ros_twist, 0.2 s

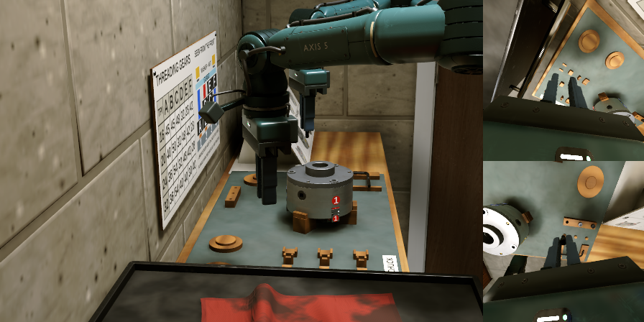R 497 -167 163, 0 0 -100, 38 -92 0, 11. L 527 280 169, 0 0 -100, 36 -93 0, 21. Base. Camera 406 1196 505, 16 -94 -30, -99 -16 -3

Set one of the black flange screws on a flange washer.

right_twist: {linear: {x: -0.028, y: 0.096, z: 0.025}, angular: {x: 0.00, y: 0.01, z: 1.65}}
right_gripper: {position: 0.000}
left_twist: {linear: {x: 0.000, y: 0.000, z: 0.000}, angular: {x: 0.00, y: 0.00, z: 0.00}}
left_gripper: {position: 0.021}
cmd_vel: {linear: {x: 0.000, y: 0.000}, angular: {z: 0.00}}
